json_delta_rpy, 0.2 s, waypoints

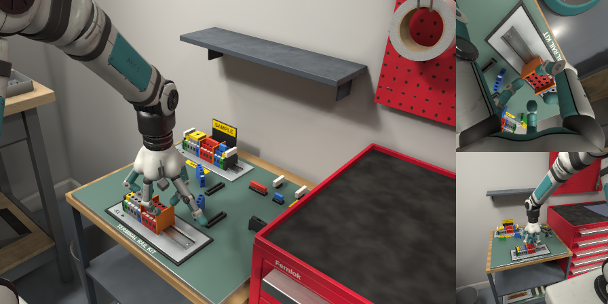R 509 133 89, 1 0 -100, 8 100 0, 103, tips 0 -125 123, 22 -7 145, 16 22 108, -16 22 108, -23 -7 145. Base. Camera 4 -411 650, 70 51 -50, 61 -80 3

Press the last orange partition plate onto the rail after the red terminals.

{"arm": {"position": {"x": -0.5, "y": 0.2, "z": 4.9}, "rotation": {"roll": 0.1, "pitch": 0.4, "yaw": 0.0}, "thumb": {"thumb_x": 0.0, "thumb_y": 1.8, "thumb_z": 2.0}, "index": {"index_x": 0.8, "index_y": -0.6, "index_z": 1.8}, "middle": {"middle_x": 0.0, "middle_y": 0.1, "middle_z": -0.1}, "ring": {"ring_x": 0.0, "ring_y": 0.1, "ring_z": -0.1}, "little": {"little_x": -1.1, "little_y": -1.0, "little_z": 1.7}}, "base": {"forward": -0.4, "left": 0.0, "turn_left": 0.0}}
